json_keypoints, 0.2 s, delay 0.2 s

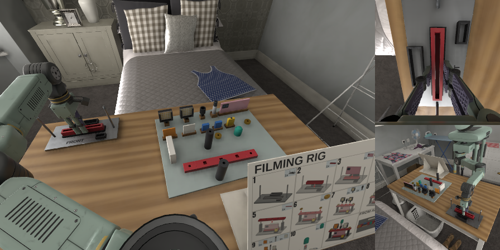R 779 338 44, 1 0 -100, -100 -3 -1, 23. Base. Head -12 46. Camera 235 -16 531, 68 -14 -72, -20 -98 0
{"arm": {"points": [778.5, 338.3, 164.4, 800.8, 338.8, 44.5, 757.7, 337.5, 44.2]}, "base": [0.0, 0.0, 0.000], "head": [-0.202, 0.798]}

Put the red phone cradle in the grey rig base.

{"arm": {"points": [778.7, 338.3, 160.8, 795.1, 338.8, 40.8, 762.1, 337.8, 40.8]}, "base": [-0.1, 0.1, 0.000]}
